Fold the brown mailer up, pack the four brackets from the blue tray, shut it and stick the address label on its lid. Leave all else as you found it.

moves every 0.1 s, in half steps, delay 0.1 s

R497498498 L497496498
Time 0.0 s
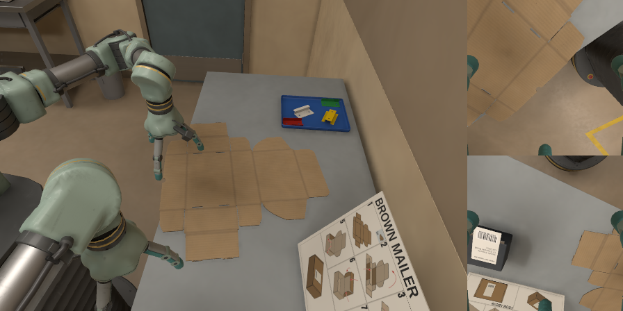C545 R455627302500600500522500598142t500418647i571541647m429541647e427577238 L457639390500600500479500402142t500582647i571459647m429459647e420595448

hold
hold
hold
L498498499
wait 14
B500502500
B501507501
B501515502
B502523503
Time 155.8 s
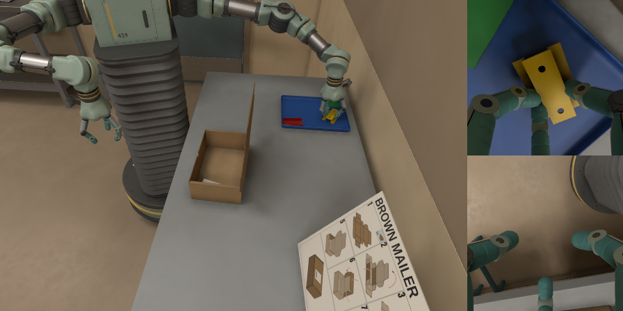C545 R392662435500600500576500565064t500460647i534520646m466520647e324588440 L601692503508600497588492453018t500531647i510493642m499492645e544607545

L496450502m511516489
L494432501
L490414503
L481386506
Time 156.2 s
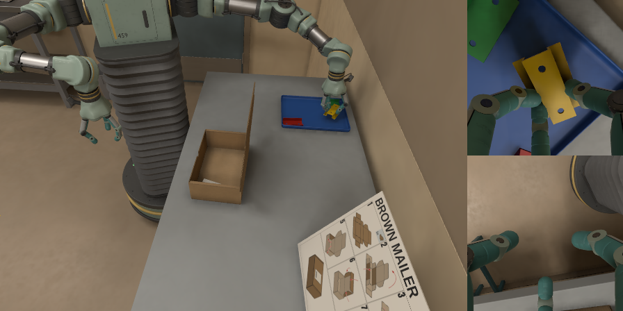C545 R392662435500600500576500565064t500460647i534520646m466520647e324588440 L601683503508600497588492453018t500531647i510493642m499492645e545602549

L466362510500502500500
L446350512500512500500
L428348514500524500500
L409358515502532501500m510517490
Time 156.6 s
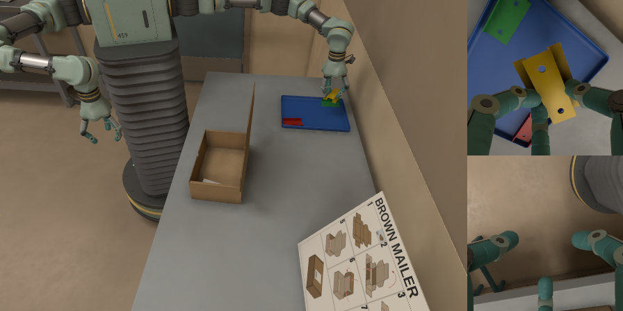C545 R392662435500600500576500565064t500460647i534520646m466520647e324588440 L594661504508600496586491449018t500531647i510493642m499492645e545595562

L395366512502538501500
L380378508503538500500
L369388503503540500500
L361400497503540500500
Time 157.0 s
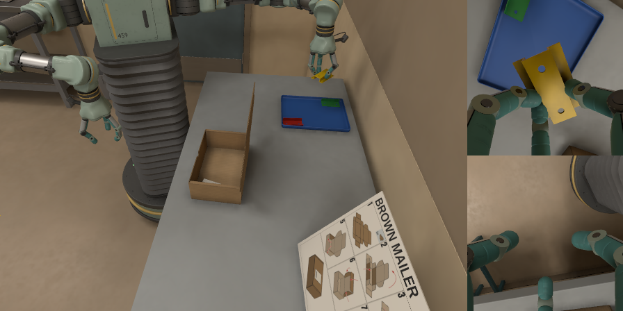C545 R392662435500600500576500565064t500460647i534520646m466520647e324588440 L576641506508600495573491432018t500531647i510493642m498492645e544594572

L354412489502540501500
L349424479502540501500
L345434468502540501500
L344444455502540501500
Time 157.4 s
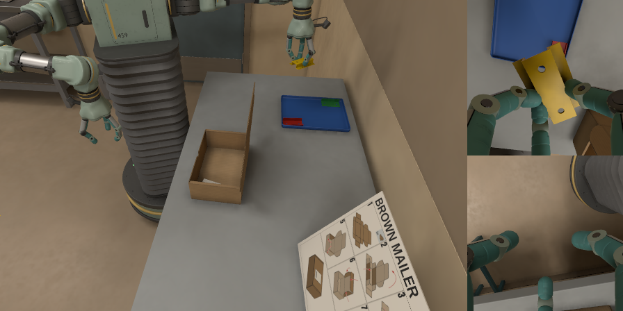C545 R392662435500600500576500565064t500460647i534520646m466520647e324588440 L553628503508600494557491418018t500531647i510493642m498492645e543593572

Re502502501 L344452445502540501500e510464423
L348464430503540500500e508456404
L352474421503540500500m509518490
L359484408503540500500
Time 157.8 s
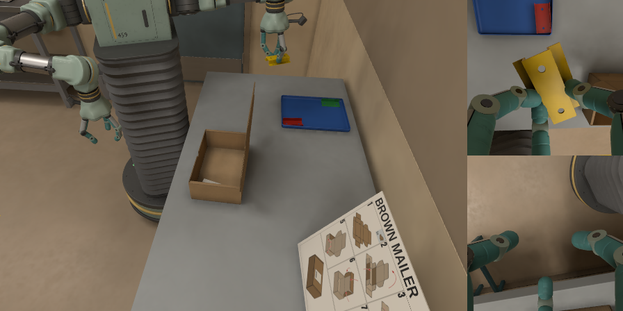C545 R392662435500600500576500565064t500460647i534520646m466520647e324588440 L529622493507600494537491408018t500531647i510493642m498492645e545587559

L366494399502540501500
L375506386502540501500
L384516377502540501500
L396526369500540500500
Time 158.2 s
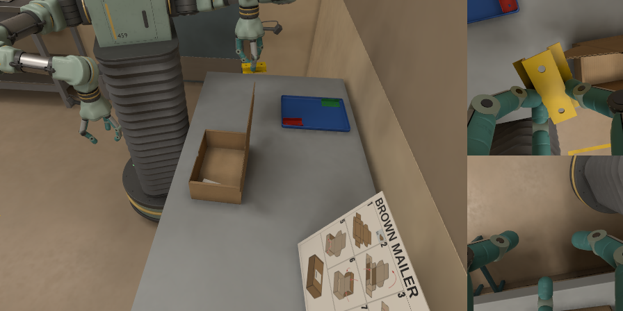C545 R392662435500600500576500565064t500460647i534520646m466520647e324588440 L509622475506600494516493402018t500531647i510493642m498492645e542581536

L405534366499540502500
L418546362499540502500
L429556361500540500500
L442568360498540499500
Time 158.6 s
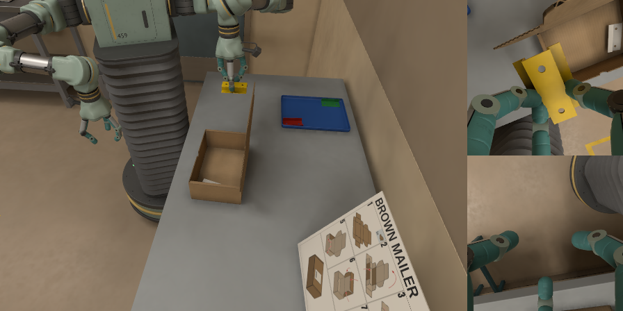C545 R392662435500600500576501565064t500460647i534520646m466520647e324588440 L495629453504600493494494400018t500531647i510493642m498492645e534582513

L452580363498540499500
L462596373498540499500
L473610385498538499500
L482622407498532499500
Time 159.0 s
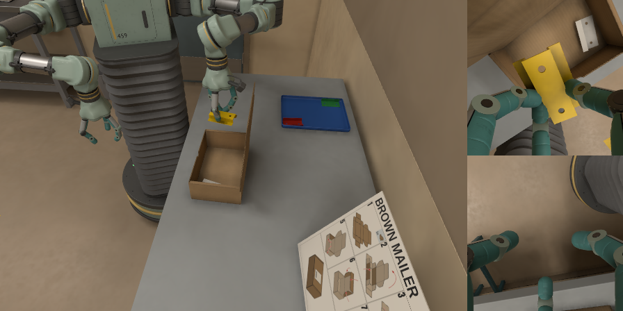C545 R392663435500600500576500565064t500460647i534520646m466520647e324588440 L488643431503600493472494404018t500531647i510493642m498492645e524588496

L489624430498526499500t500482493m508519490
L495608456
L499582477
L500550493
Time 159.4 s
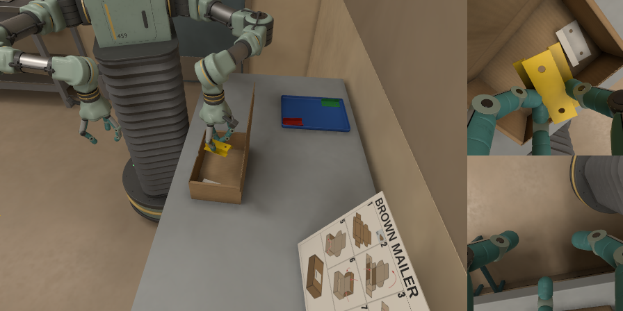C545 R392663435500600500576500565064t500460647i534520646m466520647e324588440 L487661422503600492462494408018t500531647i510493642m498493645e518598489

hold
hold
hold
hold
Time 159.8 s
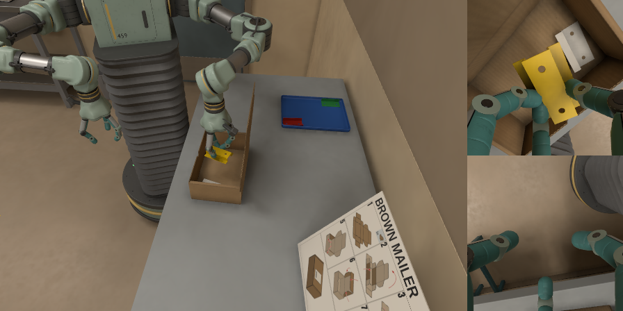C545 R392662435500600500576500565064t500460647i534520646m466520647e324588440 L487665421503600492462494408018t500531647i510493642m498493645e518600489

hold
hold
hold
L502498504
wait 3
L498530503499498502500
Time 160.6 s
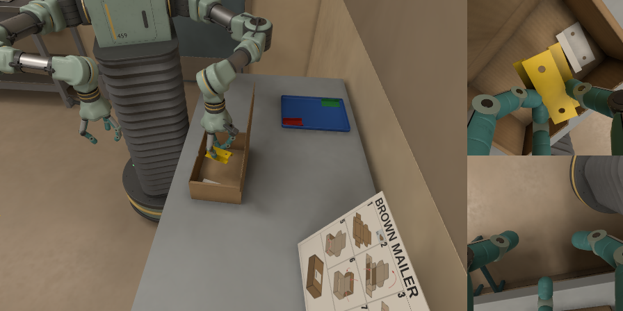C545 R392663435500600500576500565064t500460647i534520646m466520647e324588440 L487665422503600492462494408018t500531647i510493642m498493645e518600489

L495562504502496501500
L494588505
L495588504502496501500
L495580504502496501500m507520491
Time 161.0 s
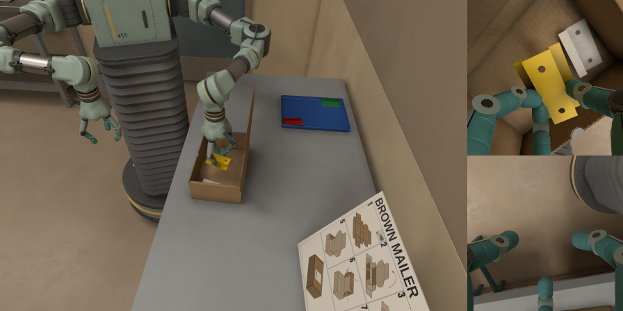C545 R392663435500600500576500565064t500460647i534520646m466520647e324588440 L486676422502600493463494407018t500531647i510493642m498493645e516607489

L496570502
L498558503
L498550503i493506496m509519490
L499540502
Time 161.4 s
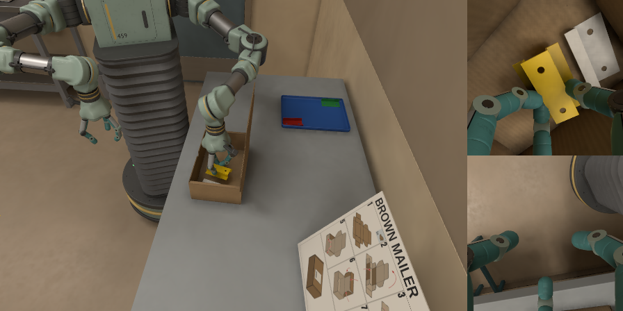C545 R392663435500600500576500565064t500460647i534520646m466520647e324588440 L486687422502600494465495407017t500531647i508493642m496493646e515614489

L498532499
hold
L500508500
hold
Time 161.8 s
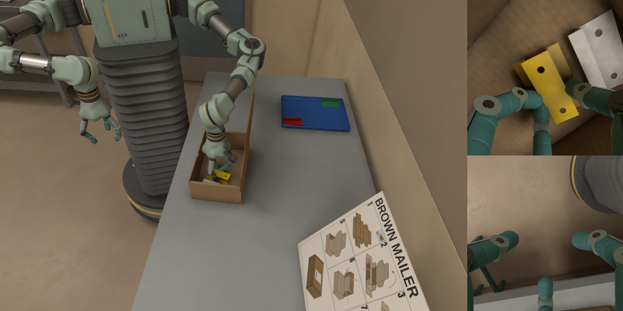C545 R392663435500600500576500565064t500460647i534520646m466520647e324588440 L486692422502600494465495407017t500531647i508493642m496493646e513617488

hold
L498496503
hold
Lt500490497i497503498m506508495
Lt500501500i499500500m501500500
Lt500501500i501499500m499499500
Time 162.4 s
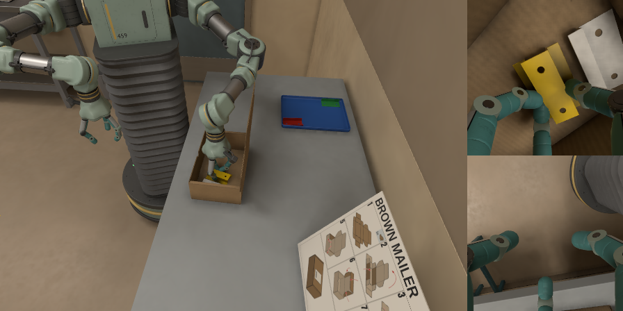C545 R392662435500600500576500565064t500460647i534520646m466520647e324588440 L486692422502600494465495407018t500532647i508493642m496493646e513617488

Lt500502500i502499500m497499500
Lt500503500i503498500m497499500
Lt500507500i511494502m488496500
Lt500511499i518491503m476490499
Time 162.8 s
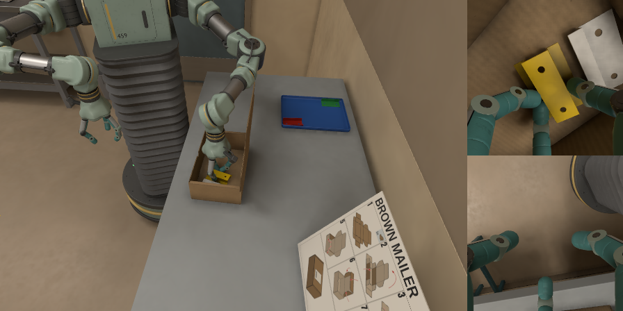C545 R392662435500600500576500565064t500460647i534520646m466520647e324588440 L486692422502600494465495407025t500536647i511491643m493491647e513617488

Lt500506499i517492503m477490500
Lt500500499i512495502m484493500
Lt500498500m493498500
Lt500497500
